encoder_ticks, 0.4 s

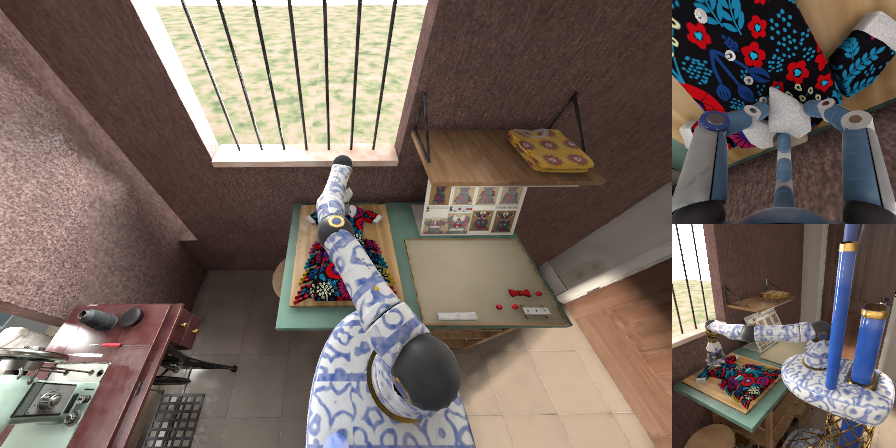R joints -33 92 -85 44 89 82 -43, 697 131 77, 5 1 -100, 85 53 4, 44, tips 0 -28 147, 29 17 146, -25 14 147. Torso joints 594. Base. Head 0 52. Camera 16 151 832, 62 0 -78, 0 -100 0
1672,3097,1086,2548,3057,2982,1561,44,0,-28,147,29,17,146,-25,14,147,594,0,0,2048,2049,2635

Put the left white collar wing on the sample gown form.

1717,3095,1095,2443,3048,2978,1614,29,0,-25,146,26,14,146,-22,12,146,591,0,0,2048,2050,2635
